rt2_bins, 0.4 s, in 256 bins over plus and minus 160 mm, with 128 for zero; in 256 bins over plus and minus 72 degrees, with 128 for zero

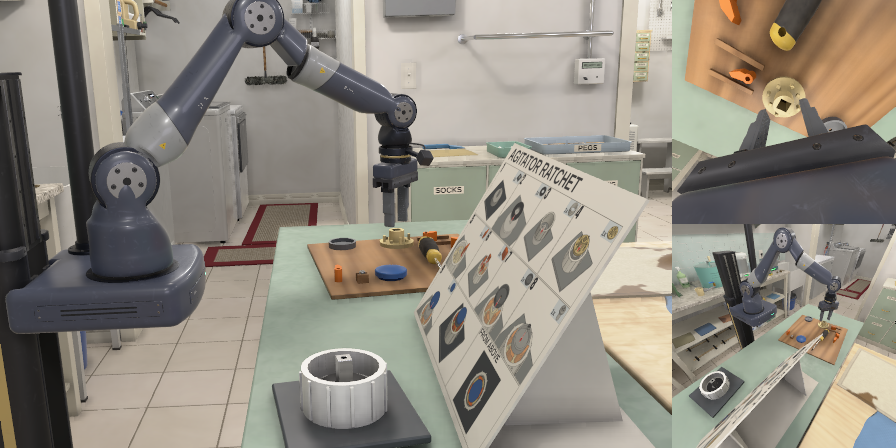R 570 175 946, 0 1 -100, -61 -79 -1, 46. Base. Camera 377 -1206 1269, 5 97 -23, 100 -6 -3

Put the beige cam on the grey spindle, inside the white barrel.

0 128 128 119 128 128 129 149 128 128 128
